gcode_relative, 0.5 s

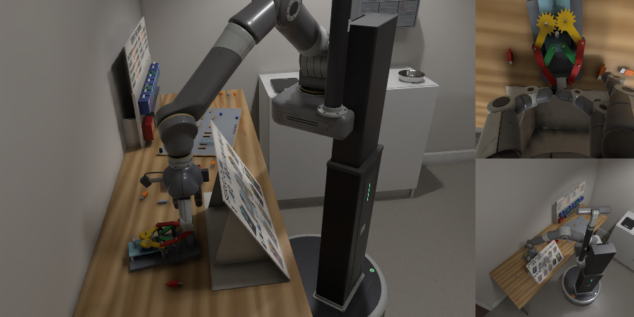R 116 641 955, -2 3 -100, 67 -74 -4, 4, tips 0 -16 158, 30 95 176, 0 12 160, -30 95 176. Base. Camera -486 1220 1611, 52 -70 -50, -81 -58 -4

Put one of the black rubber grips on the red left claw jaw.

G91 G1 X-0.8 Y0.3 Z-8.1 A-0.4 B-0.3 C-0.3 S0.1
